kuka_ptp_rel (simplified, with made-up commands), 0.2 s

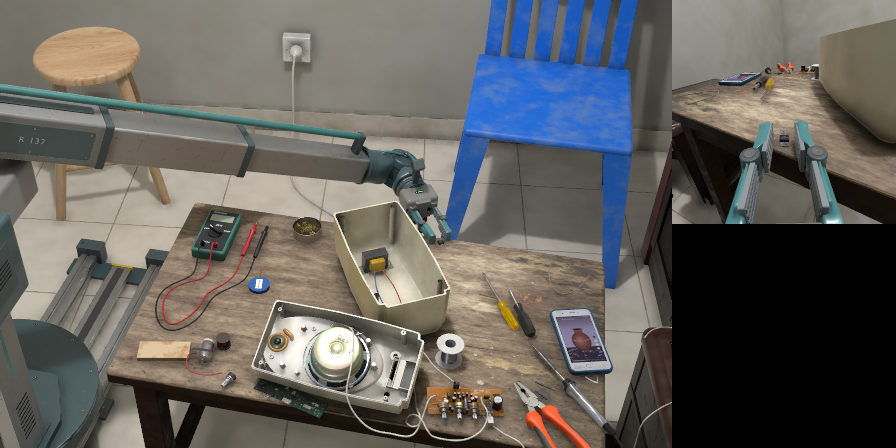R joints 55 68 267 261 -88 -94 -67, 377 -863 13, -87 -50 -1, -50 87 0, 22. Torso joints 411. Base. Camera -1118 -970 1283, 75 16 -64, 21 -98 0

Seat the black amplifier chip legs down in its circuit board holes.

PTP_REL {A1 -0.01, A2 -0.05, A3 0.1, A4 0.2, A5 0.01, A6 -0.01, A7 0.05}
